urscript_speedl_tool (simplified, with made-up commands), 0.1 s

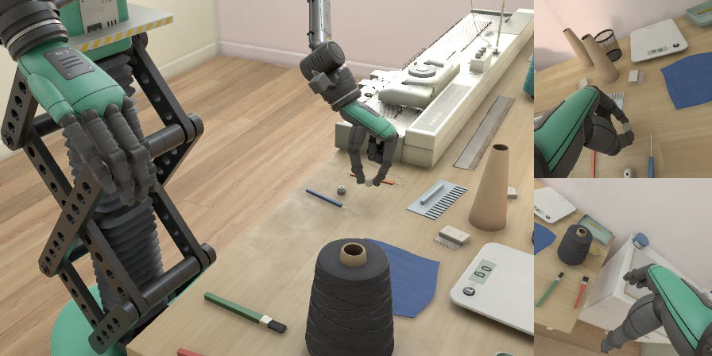R -179 298 548, 0 100 0, 79 0 -61, 96, tips 15 -12 123, 21 106 124, 4 106 125, -13 107 122, -28 104 102. L 166 525 901, -8 97 -25, -95 0 30, 5, tips 15 -31 124, 16 -58 125, 7 -45 64, -10 -42 58, -22 -41 52. Camera 586, -2 50 87, 100 4 0

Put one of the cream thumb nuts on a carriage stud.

right: speedl(in_tool([0.000, 0.000, 0.000, 0.00, 0.00, 0.00]), a=5)
right: rq_move(0)
right: set_thumb([0.000, 0.000, 0.000])
right: set_index([0.000, 0.000, 0.000])
right: set_middle([0.000, 0.000, 0.000])
right: set_ring([0.000, 0.000, 0.000])
right: set_little([0.000, 0.000, 0.000])
left: speedl(in_tool([-0.048, 0.005, -0.054, 0.04, 0.02, -0.16]), a=5)
left: rq_move(255)
left: set_thumb([0.000, 0.000, 0.000])
left: set_index([0.000, 0.000, 0.000])
left: set_middle([0.000, 0.000, 0.000])
left: set_ring([0.000, 0.000, 0.000])
left: set_little([0.000, 0.000, 0.000])
